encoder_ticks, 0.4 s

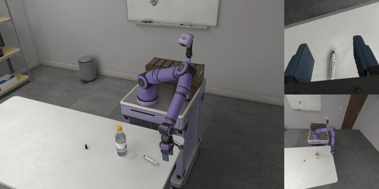R joints -71 59 -51 100 -110 -43 -104, 766 331 941, 17 12 -98, 99 -2 17, 62. Camera 1875 779 2128, -75 -41 -52, -45 89 -5
1236,2721,1465,3189,800,1558,864,62

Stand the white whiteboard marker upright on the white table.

1194,2817,1404,3146,625,1448,950,62
